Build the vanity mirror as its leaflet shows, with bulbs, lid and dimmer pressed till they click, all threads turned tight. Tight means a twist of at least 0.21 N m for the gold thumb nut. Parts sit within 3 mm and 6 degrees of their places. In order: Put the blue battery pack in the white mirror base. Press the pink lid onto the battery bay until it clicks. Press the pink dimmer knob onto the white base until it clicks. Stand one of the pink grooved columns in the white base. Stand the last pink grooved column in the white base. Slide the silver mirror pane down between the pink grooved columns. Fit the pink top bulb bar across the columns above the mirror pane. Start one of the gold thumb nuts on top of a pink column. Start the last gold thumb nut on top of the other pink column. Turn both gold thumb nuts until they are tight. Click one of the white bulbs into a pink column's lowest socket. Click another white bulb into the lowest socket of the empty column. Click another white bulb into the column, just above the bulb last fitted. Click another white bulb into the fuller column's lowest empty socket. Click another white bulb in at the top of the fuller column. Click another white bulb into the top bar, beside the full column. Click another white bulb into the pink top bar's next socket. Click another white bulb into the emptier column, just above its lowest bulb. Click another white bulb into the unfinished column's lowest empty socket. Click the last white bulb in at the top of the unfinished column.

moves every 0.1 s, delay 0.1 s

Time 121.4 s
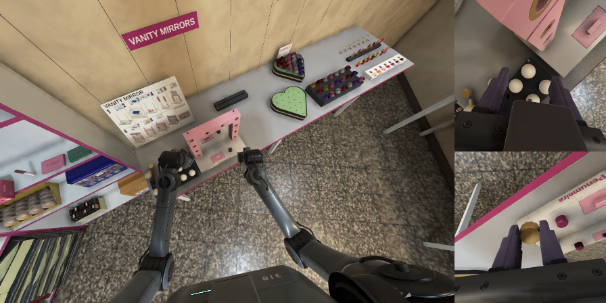C568 R524702326493592538400496491028e565651224 L448686318499592538585521451060e443651208 E490568

hold
hold
L485505499495502501500
L470510498491504503500
L459512500490505503500
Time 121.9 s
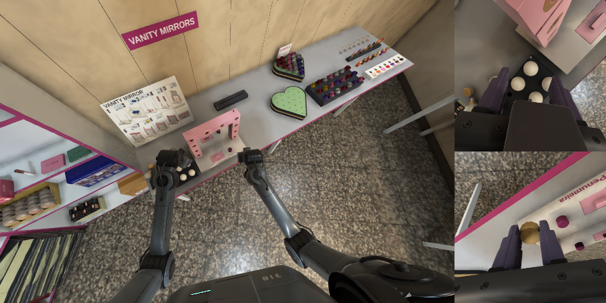C568 R524702326493592538400496491028e565651224 L442688318498595532583519447060e444651211 E490568

L455513500490505502500
L454514501491504502500
L453514501492504502500
L453514501493503501500
L454515502494503501500
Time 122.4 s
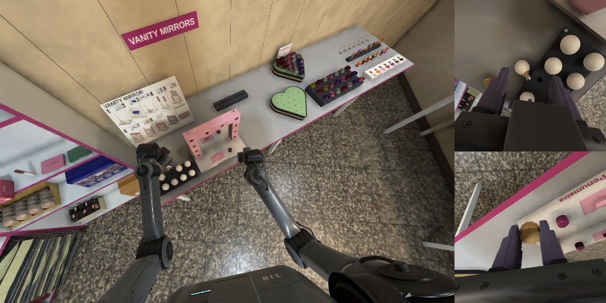C568 R524702326493592538400496491028e565651224 L414697318498599515577511437060e440648222 E490568

L455517502494504501500
L454518501494503500500
L456520500494503500500
L458522499494503500500
L465525498495503499500
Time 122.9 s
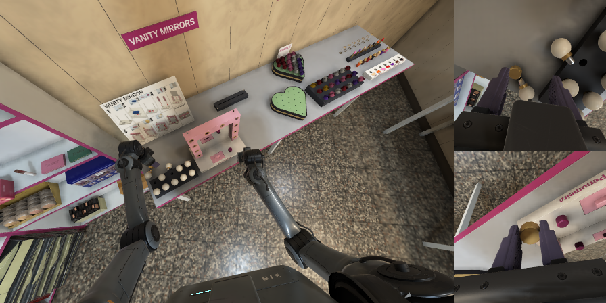C568 R524702326493592538400496491028e565651224 L392707318498600504573504432060e427641233 E490568

L473525497496502498500
L485517497497501499500
hold
hold
hold
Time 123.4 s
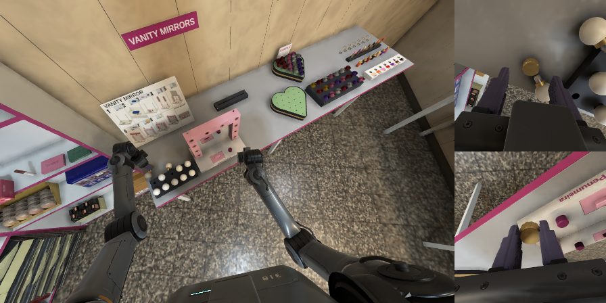C568 R524702326493592538400496491028e565651224 L384714318500600500572500430060e421637238 E490568

hold
hold
L500511500500500500488
L500521500
L500524500
L500521501
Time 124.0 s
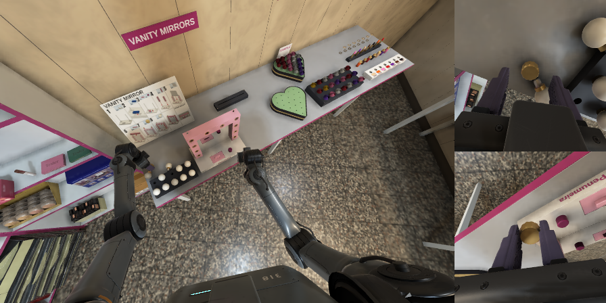C568 R524702326493592538400496491028e565651224 L385721318500600500572500430048e419635240 E490568

L500514500
L500506500
L500502499
hold
L500500500
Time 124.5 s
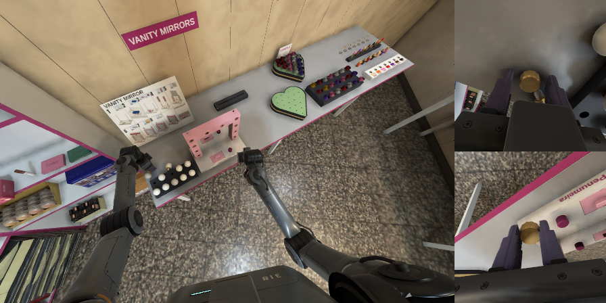C568 R524702326493592538400496491028e565651224 L385725317500600500572500430048e418634242 E490568

L500500500500500500460
L500500500500500500460
L500500500500500500460
hold
hold
L500500500500500500460
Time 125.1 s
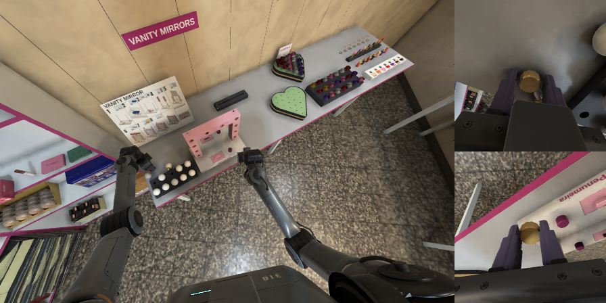C568 R524702326493592538400496491028e565651224 L385725318500600500572500430029e418633242 E490568

hold
hold
L500498500
L500490500
L500484500
L500488500
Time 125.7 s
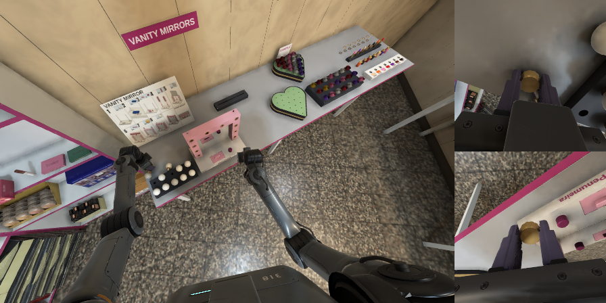C568 R524702326493592538400496491028e565651224 L385722318500600500572500430028e419635240 E490568

L500496500
hold
hold
L500499500
R500496500e500496500 L500496500e502497500
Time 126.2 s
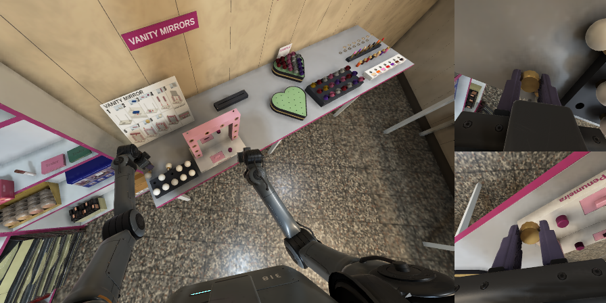C568 R524702326493592538400496491028e565652224 L384720317500600500572500430028e419636240 E490568

R500489500e500489500 L500490500e502490500
R500482501e500482500 L500482501e500482500
R500477501e501479501 L500477501e500480499
R500475500e502479501 L500474500e501481498
R500476499e501480501 L501476499e501481498
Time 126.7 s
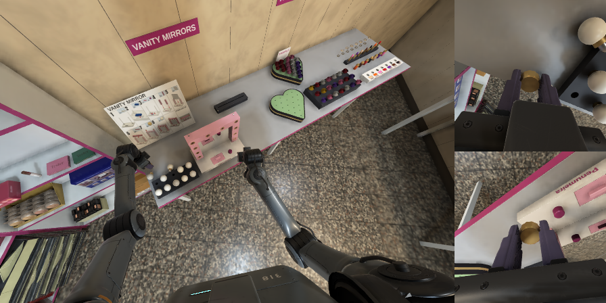C568 R524701326493592538400496491028e566651224 L385719318500600500572500430028e420636239 E490568

R500478500e500480500 L500479500e500480500
R500480500e500480500 L500481500e500480501
R500481500e500480500 L500481500e500480501
R500481500e500480500 L500480500e500480500
R500481500e499480500 L500481500e500480500
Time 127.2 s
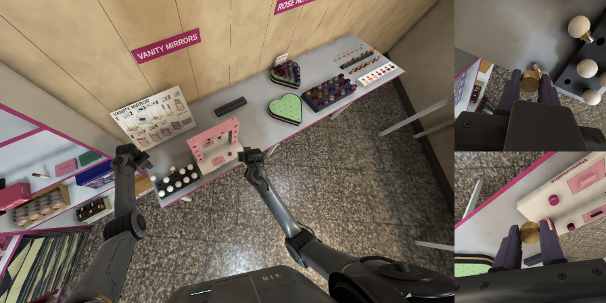C568 R524700326493592538400496491028e566653224 L385718318500600500572500430028e420637239 E490568

R500480500e500480500 L500480500e500480500
R500482500e500480500 L500481500e500479501
R500486500e498480499 L500486500e499477503
R500493500e497487499 L500493500e499485502
hold
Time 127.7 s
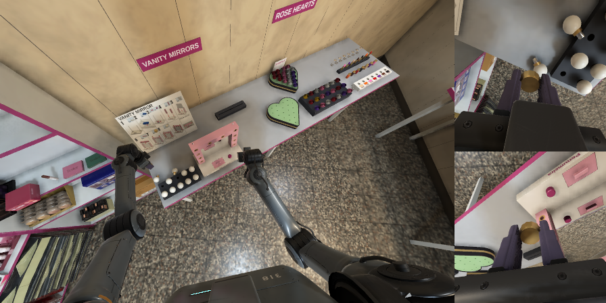C568 R524702326493592538400496491028e565651224 L385720318500600500572500430028e420636240 E490568

hold
R500499500
hold
hold
B500496504
B501485514
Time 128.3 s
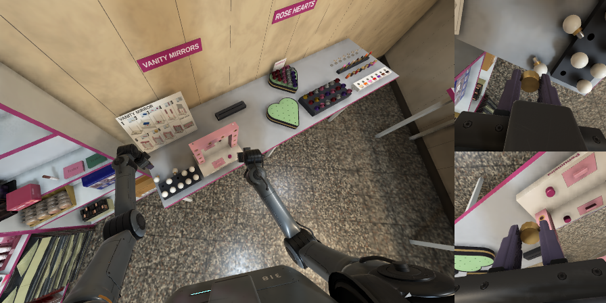C568 R524702326493592538400496491028e565651224 L385720317500600500572500430028e420636240 E490568

B501471526
B502458537
B503448545
B504442551
B505439553
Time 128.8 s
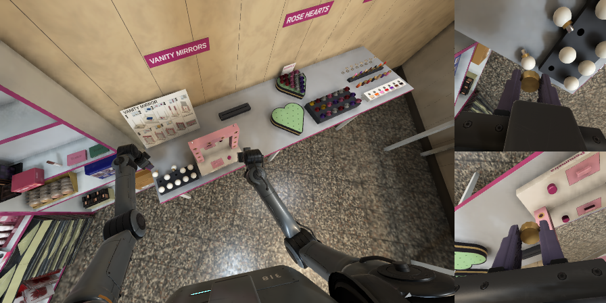C568 R524702326493592538400497491028e565651224 L385720317500600500572500430028e420636240 E490568

B505440553
B504445550
B503452543
B502462534
B501474523
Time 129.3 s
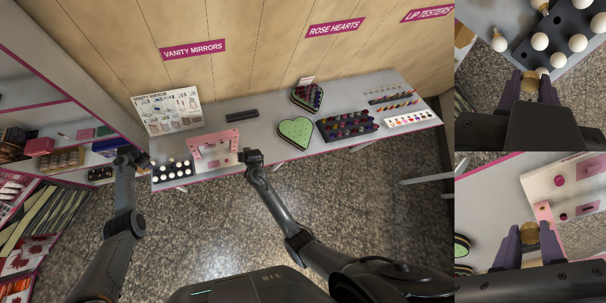C568 R524702326493592538400496491028e566651225 L385720317500600500572500430028e421636239 E490568

B501488511
hold
hold
hold
hold
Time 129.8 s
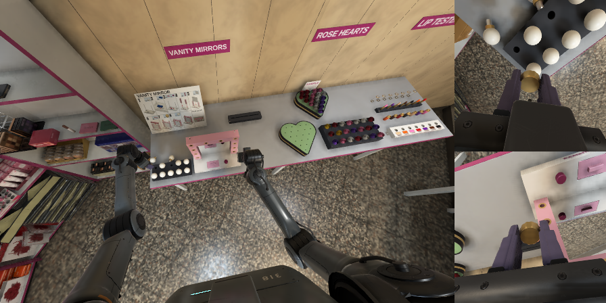C568 R524702326493592538400496491028e565651224 L384720317500600500572500430028e420636240 E490568

hold
hold
R505485508500486493500 L512487505503490500500
R509469516499471486500 L524473510505479500500
R508461526497465483500 L532467514506473499500
